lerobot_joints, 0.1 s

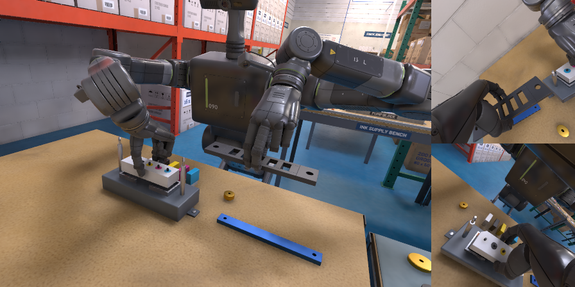R joints 106 4 -94 55 128 -111 -121, 488 -10 882, 0 0 -100, -100 2 0, 38, tips 15 21 124, 24 73 125, 7 74 125, -10 43 56, -22 42 51. L joints 121 65 -88 127 76 -83 63, 461 236 968, 1 0 -100, -100 1 -1, 44, tips 15 -18 124, 24 -77 125, 7 -77 125, -10 -43 56, -22 -41 51. Torso joints 174. Base. Camera 884 333 1161, -84 -38 -38, -44 89 9
{"right_j1.pos": 106.0, "right_j2.pos": 3.5, "right_j3.pos": -94.4, "right_j4.pos": 55.5, "right_j5.pos": 128.0, "right_j6.pos": -111.3, "right_j7.pos": -121.3, "right_grip.pos": 39, "right_thumb_x.pos": 14.6, "right_thumb_y.pos": 20.7, "right_thumb_z.pos": 124.2, "right_index_x.pos": 24.1, "right_index_y.pos": 73.4, "right_index_z.pos": 125.2, "right_middle_x.pos": 6.8, "right_middle_y.pos": 73.7, "right_middle_z.pos": 124.9, "right_ring_x.pos": -10.5, "right_ring_y.pos": 42.6, "right_ring_z.pos": 56.0, "right_little_x.pos": -22.1, "right_little_y.pos": 42.2, "right_little_z.pos": 50.8, "left_j1.pos": 120.9, "left_j2.pos": 64.5, "left_j3.pos": -88.1, "left_j4.pos": 127.1, "left_j5.pos": 76.4, "left_j6.pos": -83.5, "left_j7.pos": 62.5, "left_grip.pos": 46, "left_thumb_x.pos": 15.4, "left_thumb_y.pos": -18.3, "left_thumb_z.pos": 124.2, "left_index_x.pos": 23.7, "left_index_y.pos": -77.0, "left_index_z.pos": 125.4, "left_middle_x.pos": 6.5, "left_middle_y.pos": -77.2, "left_middle_z.pos": 125.1, "left_ring_x.pos": -10.4, "left_ring_y.pos": -42.7, "left_ring_z.pos": 56.2, "left_little_x.pos": -21.7, "left_little_y.pos": -41.5, "left_little_z.pos": 51.0, "t1.pos": 173.8, "forward.pos": 0.0, "left.pos": 0.0, "turn_left.pos": 0.0}

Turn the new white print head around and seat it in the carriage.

{"right_j1.pos": 105.9, "right_j2.pos": 4.2, "right_j3.pos": -94.4, "right_j4.pos": 56.7, "right_j5.pos": 127.8, "right_j6.pos": -110.5, "right_j7.pos": -120.5, "right_grip.pos": 24, "right_thumb_x.pos": 18.0, "right_thumb_y.pos": 53.4, "right_thumb_z.pos": 113.5, "right_index_x.pos": 21.5, "right_index_y.pos": 56.3, "right_index_z.pos": 121.1, "right_middle_x.pos": 5.8, "right_middle_y.pos": 56.7, "right_middle_z.pos": 119.9, "right_ring_x.pos": -10.7, "right_ring_y.pos": 42.8, "right_ring_z.pos": 55.9, "right_little_x.pos": -21.7, "right_little_y.pos": 42.2, "right_little_z.pos": 50.7, "left_j1.pos": 120.9, "left_j2.pos": 64.5, "left_j3.pos": -88.1, "left_j4.pos": 127.1, "left_j5.pos": 76.5, "left_j6.pos": -83.5, "left_j7.pos": 62.5, "left_grip.pos": 30, "left_thumb_x.pos": 17.4, "left_thumb_y.pos": -52.3, "left_thumb_z.pos": 113.2, "left_index_x.pos": 22.5, "left_index_y.pos": -58.4, "left_index_z.pos": 121.4, "left_middle_x.pos": 5.9, "left_middle_y.pos": -61.0, "left_middle_z.pos": 120.8, "left_ring_x.pos": -10.6, "left_ring_y.pos": -43.0, "left_ring_z.pos": 56.1, "left_little_x.pos": -21.3, "left_little_y.pos": -41.5, "left_little_z.pos": 51.0, "t1.pos": 173.8, "forward.pos": -0.1, "left.pos": -0.2, "turn_left.pos": 0.0}
